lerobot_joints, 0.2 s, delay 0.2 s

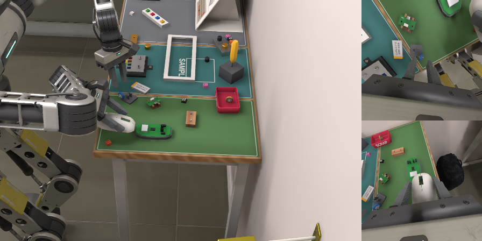R joints 95 7 -114 124 -140 92 -57, 389 12 858, 72 3 -69, 4 -100 -1, 57. L joints 109 58 -119 132 -96 66 -147, 353 186 859, 14 -11 -98, -64 -77 0, 26. Torso joints 341. Base. Camera 630 -1054 1914, -5 72 -70, 100 9 3
{"right_j1.pos": 95.1, "right_j2.pos": 6.8, "right_j3.pos": -113.7, "right_j4.pos": 124.2, "right_j5.pos": -139.8, "right_j6.pos": 91.8, "right_j7.pos": -56.5, "right_grip.pos": 51, "left_j1.pos": 109.3, "left_j2.pos": 58.0, "left_j3.pos": -118.8, "left_j4.pos": 131.6, "left_j5.pos": -96.3, "left_j6.pos": 65.7, "left_j7.pos": -146.5, "left_grip.pos": 24, "t1.pos": 341.0, "forward.pos": 0.0, "left.pos": 0.0, "turn_left.pos": 0.0}

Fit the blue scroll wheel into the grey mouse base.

{"right_j1.pos": 95.1, "right_j2.pos": 6.8, "right_j3.pos": -113.7, "right_j4.pos": 124.2, "right_j5.pos": -139.8, "right_j6.pos": 91.8, "right_j7.pos": -56.5, "right_grip.pos": 43, "left_j1.pos": 103.5, "left_j2.pos": 56.9, "left_j3.pos": -121.3, "left_j4.pos": 130.0, "left_j5.pos": -103.6, "left_j6.pos": 61.8, "left_j7.pos": -143.5, "left_grip.pos": 24, "t1.pos": 341.0, "forward.pos": -0.2, "left.pos": 0.0, "turn_left.pos": 0.0}
